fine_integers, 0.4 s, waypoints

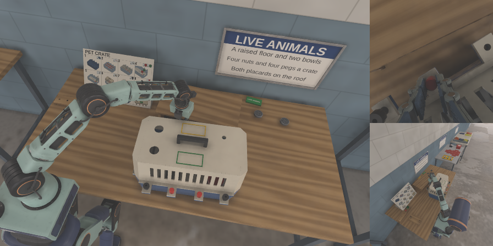R 505 -481 176, 14 -3 -99, -25 -97 0, 20. Base. Camera -222 -567 1192, 58 6 -81, 17 -98 5
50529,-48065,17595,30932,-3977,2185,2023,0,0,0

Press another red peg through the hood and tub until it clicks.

50604,-47984,17785,30950,-3962,2216,3444,0,28,1
